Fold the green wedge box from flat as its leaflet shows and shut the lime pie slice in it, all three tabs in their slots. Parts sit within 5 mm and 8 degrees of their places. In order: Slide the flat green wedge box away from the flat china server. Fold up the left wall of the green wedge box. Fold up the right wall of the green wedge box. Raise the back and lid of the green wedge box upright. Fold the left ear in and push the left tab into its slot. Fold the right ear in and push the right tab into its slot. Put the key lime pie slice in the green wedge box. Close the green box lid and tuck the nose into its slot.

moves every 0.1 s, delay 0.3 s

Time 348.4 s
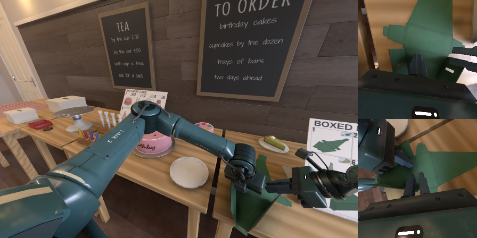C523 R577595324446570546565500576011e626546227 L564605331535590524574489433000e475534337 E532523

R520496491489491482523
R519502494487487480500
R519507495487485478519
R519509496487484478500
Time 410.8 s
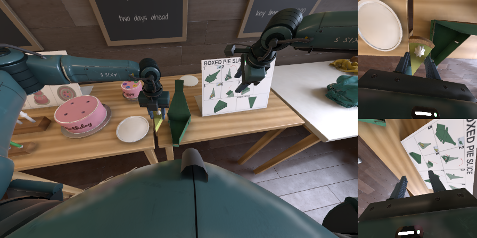C550 R559571354504591541509459591056e612510281 L481603339500600500600500497041e409535312 E505551

L522506500
hold
L500499500
hold
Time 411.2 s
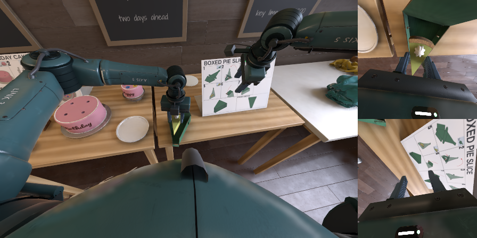C550 R559571354504591541509459591056e612510281 L499608338500600500599500490041e427539319 E505551

hold
hold
hold
L500502506500499500500
L501505512499498500500
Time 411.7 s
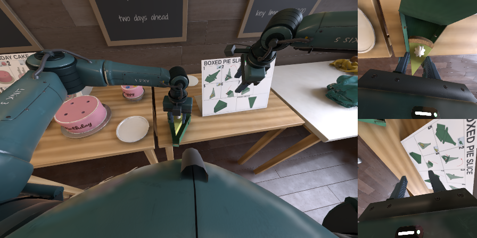C550 R559571354504591541509459591056e612510281 L500608338500600500599500490041e429539319 E505551

L501510513
L501512510
L500515506
L500517502501500500500
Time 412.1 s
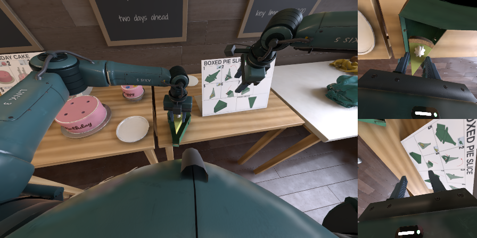C550 R559571354504591541509459591056e612510281 L500610341500600499600500492041e430540319 E505551

L500520500
L500521500
L500519500
L500516500
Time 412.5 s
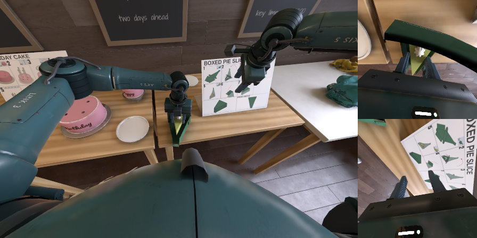C550 R559571354504591541509459591056e612510281 L500616343500600500600500492041e431543319 E505551

L500512500
L500509500
L500506500
L500503500
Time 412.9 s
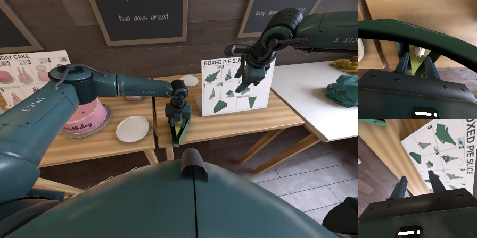C550 R559571354504591541509459591056e612510281 L500624343500600500600500492041e433547319 E505551

hold
L500500500
L500500500
hold
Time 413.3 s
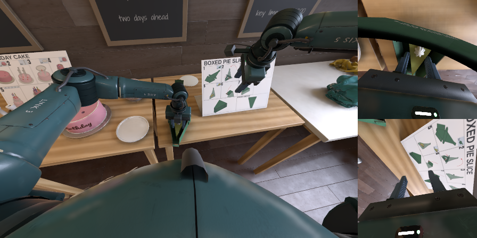C550 R559571354504591541509459591056e612510281 L500626343500600500600500492041e433549319 E505551

hold
R485498505e488493509 L500500500500500500511
R469497510 L500499500
R455495515 L500496500
R449495517 L500490500
R446494518 L499480499
R446495518 L496472497500500499497
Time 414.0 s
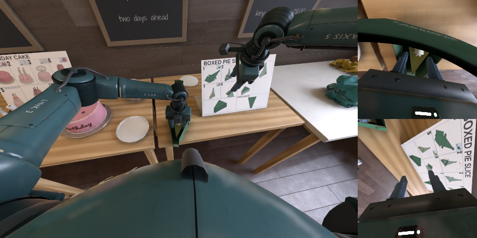C550 R553570356504591541509459591056e607508285 L500627343500600500600500492052e433549319 E505551

R446494518e451498522 L488470497501493495500e476481497
R447494517e450499518 L478473500502486491500
R450495514e453502514 L469482503502479488497
R455497511e457505511 L465490504502476486500
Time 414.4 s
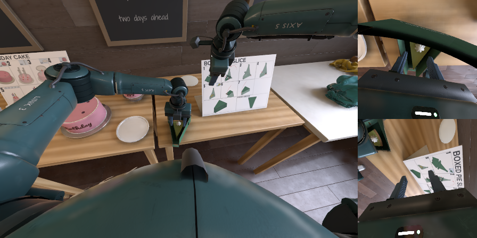C550 R531568364504591540509459591056e589507297 L499619343501600500600499492052e431545319 E505551

R461498506e464504507 L465493506501474485497
R467500502e471503504 L467494508500474485500
R481500500 L473498513494476486497
R493500500 L481502517488478487500
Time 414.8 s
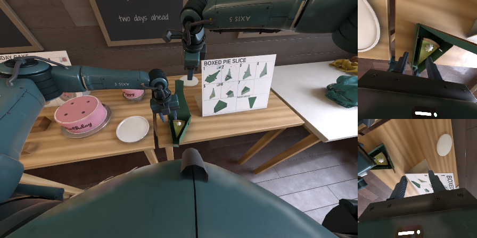C550 R511566370505591540509459591056e569508303 L488611344516599506597483518046e411541313 E505551

L489505522482481488497
L494507524478483488500
L497507525477485488497
L498507525477485489500
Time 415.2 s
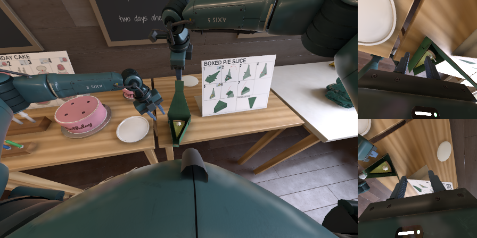C550 R502566370505591541509459591056e561509305 L477610349534594507579468552040e397544304 E505551

L499507526477485489497
L499506526477485489500
L498505524480487490497
L498504522483489491500
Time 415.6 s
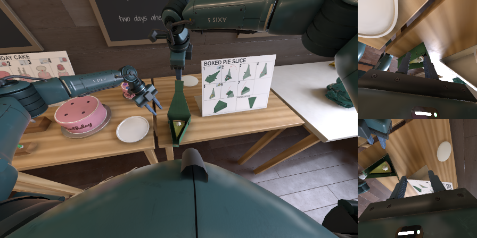C550 R501566370504591541509459591056e561509305 L474612359550586487559478578034e403551308 E505551

L498504517487491493497
L499502509493494497500
L499501503498498500497
hold
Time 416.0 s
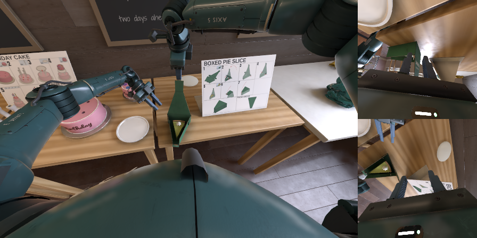C550 R502566370504591541509459591056e561509305 L474615369566571474541496591028e418558313 E505551

L499500501500500500497
hold
L500500500500500500497
hold
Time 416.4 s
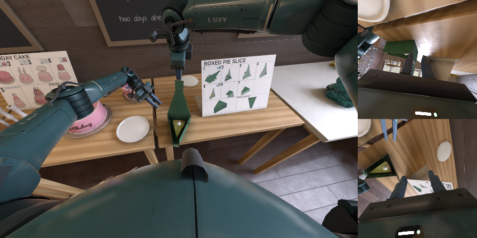C550 R502566370504591541509459591056e561509305 L473615371569567472537500593022e424559315 E505551

L500501500500500500497
hold
L500500500500500500497
hold
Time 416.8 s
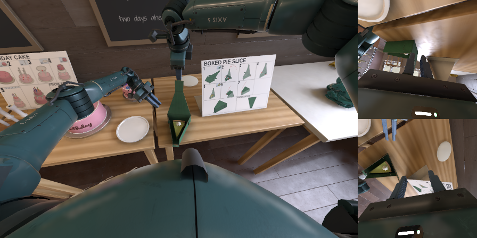C550 R502566370504591541509459591056e561509305 L473615371569567472537500593016e425559315 E505551

L500500500500500500491
L507504498500500499500
L518509496499500497500
L527515494499500496500
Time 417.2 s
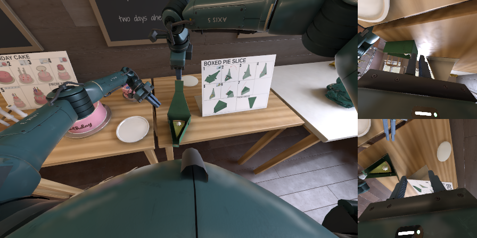C550 R502566370504591541509459591056e561509305 L473615371569567472537500593009e425559315 E505551

L532517493498500495500
L533518493498500495500
L533517493498500495500
L528515493499500496500
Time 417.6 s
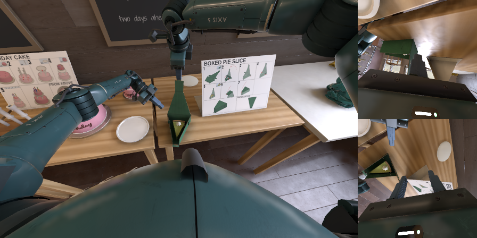C550 R502566370504591541509459591056e561509305 L480619370571564471537500593000e428562315 E505551

L523510493
L519507493500500499500
L517505493
L512504494
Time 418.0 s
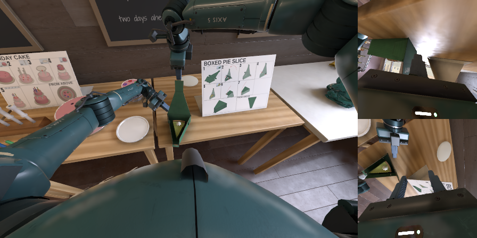C550 R502566370504591541509459591056e560509305 L493626367575558470537500593000e439568314 E505551

L505501495
L501500497
hold
L500500500
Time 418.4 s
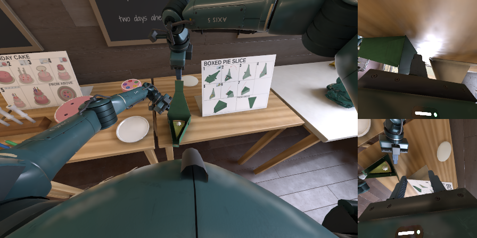C550 R502566370504591541509459591056e561509305 L500628364576557469538500593000e439570314 E505551

hold
hold
R502502494499500500500
R502504487499501501500
R500505477498501501500
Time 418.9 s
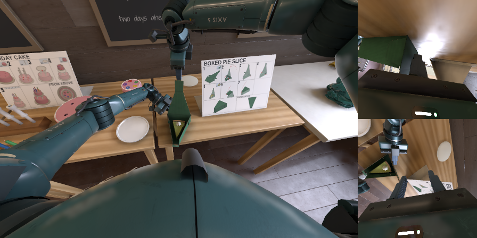C550 R502566370504591541509459591056e561509305 L500628363576557470537500593000e437570313 E505551

R497505469496500501500
R496508462494500500500
R495512460493500501500
R495517462493500501500
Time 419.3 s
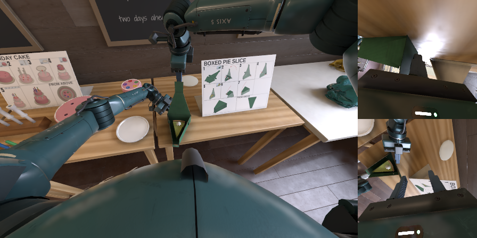C550 R502568365504592540510460591056e563508304 L500628363576557470537500593000e437570313 E505551

R496520467492500501500
R497523473492500500500
R497523480492500501500
R498523488494500501500
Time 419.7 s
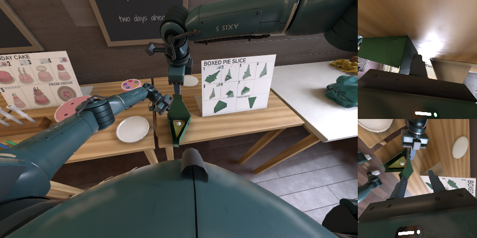C550 R500573349503595532511468594056e567507303 L500628363576557470537500593000e437570313 E505551

R499521495495500501500e498509503
R500518499496500500500
R500515501497500500500
R500509501
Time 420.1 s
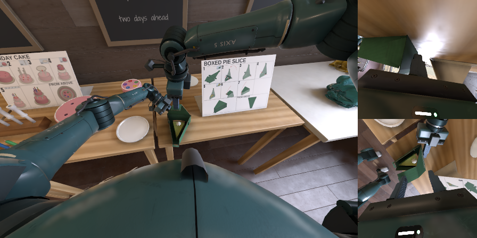C550 R499582340502598521511478597056e568511305 L500628363576557470537500593000e437570313 E505551

hold
hold
hold
hold
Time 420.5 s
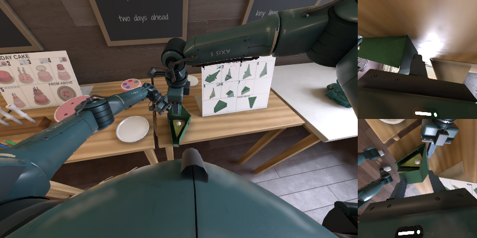C550 R499588340502599517511483598056e566514306 L500628363576557470537500593000e437570313 E505551

hold
R499512485502500500494
R497524471505501500500
R497529470506500499500
R497527478506500499500
R497528483509500499500
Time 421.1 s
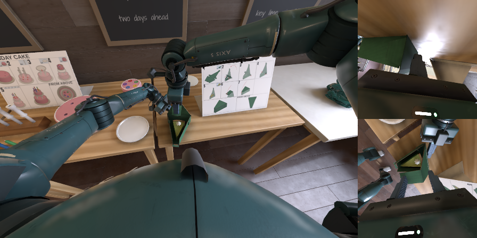C550 R499589338502598518511482598050e567514306 L500628363576557470537500593000e437570313 E505551

R497531484514500499500
R498533487516500498500
R499533490516500498500
R499531494516501498500
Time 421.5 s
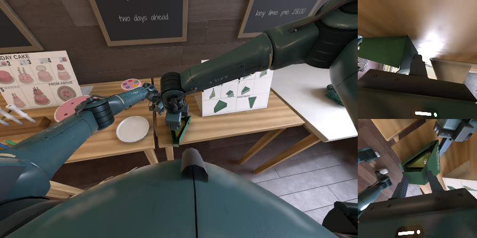C550 R498601328503596529511471595050e563514306 L500628363576557470537500593000e437570313 E505551

R500529497516501498500e478534505
R500524499515500499500e488539505
R500518501513500499500e495535504
R500510503508500499500e495521501
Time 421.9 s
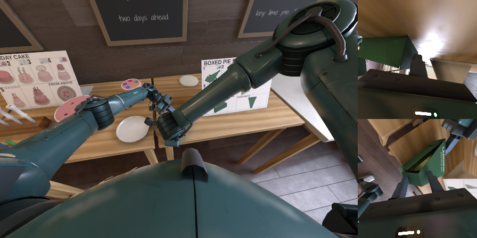C550 R498615324506586551510449585050e552520308 L500628363576557470537500593000e437570313 E505551

R500506504504500500500e497510500
R501503505502500500500e500505500
R501502505
R501502504
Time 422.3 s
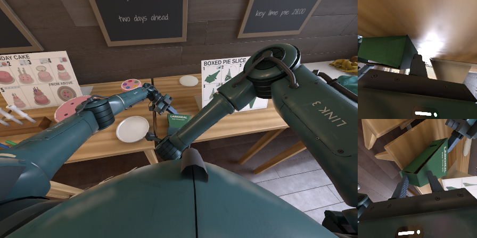C550 R498623324508575565509434575050e548534309 L500628363576557470537500593000e437570313 E505551

R501504503e505508501
R501506502e507513501
R501506501e508512501
R500504501e503508500
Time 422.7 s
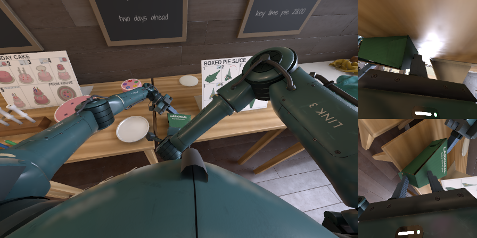C550 R498623326507574567509433574050e548535309 L500628363576558470537500593000e437570313 E505551

hold
hold
hold
hold
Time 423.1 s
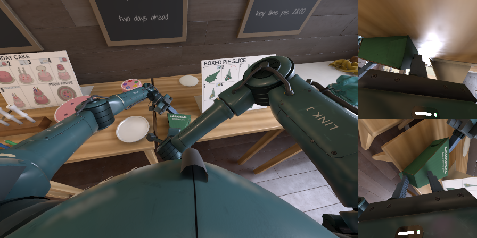C550 R498625326507574567509433574050e550539310 L500628364576558470537500593000e437570313 E505551

R500501500499500500508 L500500503
R501497499498500500500 L497498507
R503486500494500501500 L486494509500500501500
R506475502490500502500 L473489509501499503500
R513466505485499503500 L460485511502499504500
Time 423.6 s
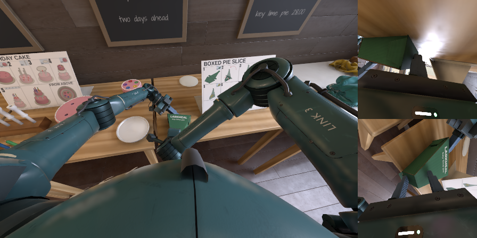C550 R498626326508574567509433573053e550540310 L500629364576557470537500593000e439570313 E505551

R520463506482498505506 L453481511502499504510
R529463508480497508500 L452478507502498506509
R533467508480497510506 L453478500502496508520
R533471508482497510500 L461479490502493509500
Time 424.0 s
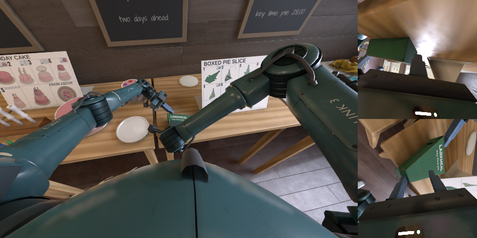C550 R501617327506583556510444582058e560531310 L490624368574560471536500593000e435567314 E505551

R530474507484498510500 L470480482502491509500e438478478
R527475506485498509500 L474480476502490509514e443475474
R526477505486498507500 L474479473502489510500
R519484504490498505500 L474479474502490510516
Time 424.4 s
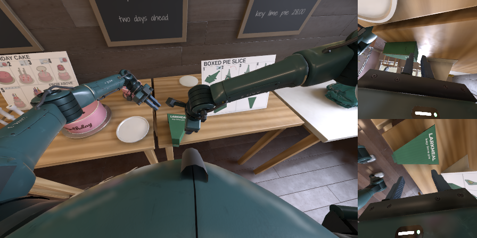C550 R513603329492595531512470595070e586522303 L471615368569569477531500595020e413560311 E505551

R509493502495499503500 L477480476502491509500
R502499500 L483486483501493506500
L492493492
hold
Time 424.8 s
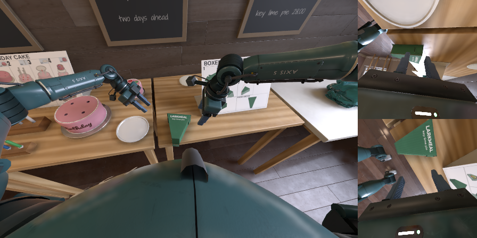C550 R523593332481597512512490599070e601521295 L460606358561579490515500599043e391549299 E505551

L501500500
hold
hold
hold
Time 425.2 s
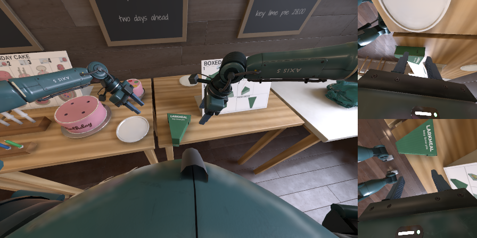C550 R524592332479597511512492599070e602522295 L455602353557582495509500600045e385545293 E505551

hold
hold
hold
hold
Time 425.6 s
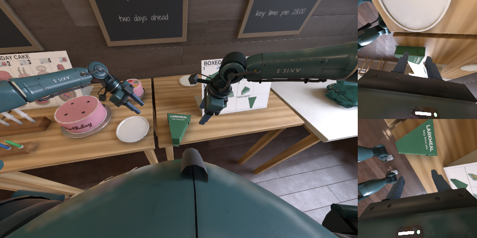C550 R524592332480597511512491599070e601521295 L456602353557582495509500600045e385545293 E505551

hold
hold
hold
hold
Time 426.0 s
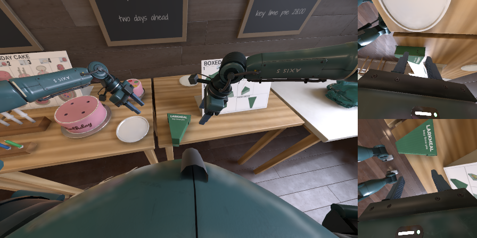C550 R524592332480597511512491599070e601521295 L456602353557582495509500600045e385545293 E505551

done
